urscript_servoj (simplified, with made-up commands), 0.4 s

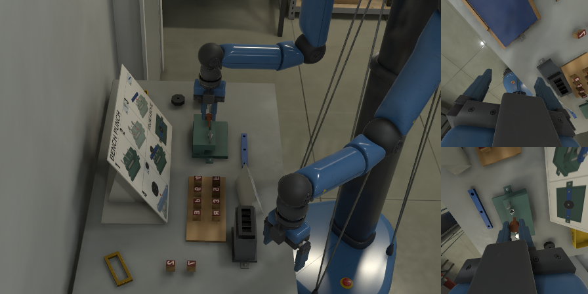R joints 24 -8 110 1 -101 -67, 362 -334 142, 2 2 -100, 69 -72 0, 20. L joints 0 27 75 0 -102 0, 594 215 198, 0 0 -100, 0 -100 0, 94. Torso joints 816. Base. Camera 1353 772 1430, -50 -52 -69, -75 66 4
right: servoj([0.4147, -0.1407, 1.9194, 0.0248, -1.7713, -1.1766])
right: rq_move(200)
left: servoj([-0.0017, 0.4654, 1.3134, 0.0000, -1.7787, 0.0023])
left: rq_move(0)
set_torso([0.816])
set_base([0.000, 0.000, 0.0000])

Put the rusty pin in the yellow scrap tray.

right: servoj([0.6162, -0.0887, 1.8850, 0.1040, -1.7474, -1.0968])
right: rq_move(255)
set_base([0.000, 0.000, -0.0001])
